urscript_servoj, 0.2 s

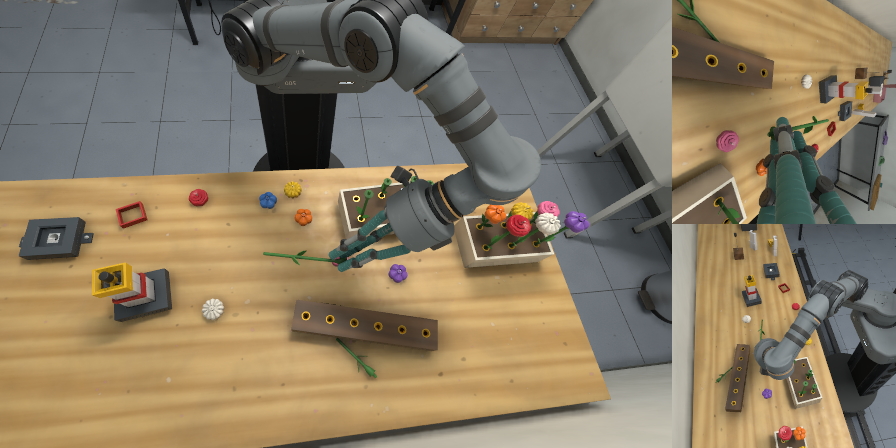R joints 29 -72 54 63 -69 109 -26, 582 49 158, 11 -66 -74, 63 -53 57, 17. Torso joints 712. Base. Camera 764 -32 730, -40 12 -91, 10 99 9
servoj([0.5137, -1.2541, 0.9430, 1.0934, -1.2083, 1.8994, -0.4479])
rq_move(222)
set_torso([0.712])
set_base([0.000, 0.000, 0.0000])

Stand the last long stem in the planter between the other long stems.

servoj([0.6175, -1.4189, 0.8726, 1.1202, -1.2248, 1.9016, -0.1625])
rq_move(229)
